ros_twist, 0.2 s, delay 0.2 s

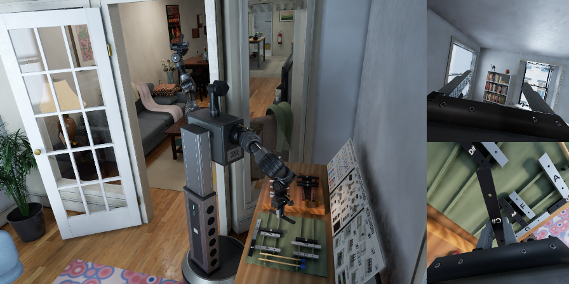R 82 -521 122, 0 0 -100, -100 -1 0, 21. L 174 490 1027, -63 -71 33, -75 66 -3, 110. Base. Camera -1086 -1409 1241, 57 71 -40, 76 -64 -6

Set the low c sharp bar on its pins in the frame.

right_twist: {linear: {x: 0.221, y: 0.076, z: -0.002}, angular: {x: -0.01, y: 0.01, z: -0.99}}
right_gripper: {position: 0.012}
left_twist: {linear: {x: 0.000, y: 0.000, z: 0.000}, angular: {x: 0.00, y: 0.00, z: 0.00}}
left_gripper: {position: 0.110}
cmd_vel: {linear: {x: 0.000, y: 0.000}, angular: {z: 0.00}}
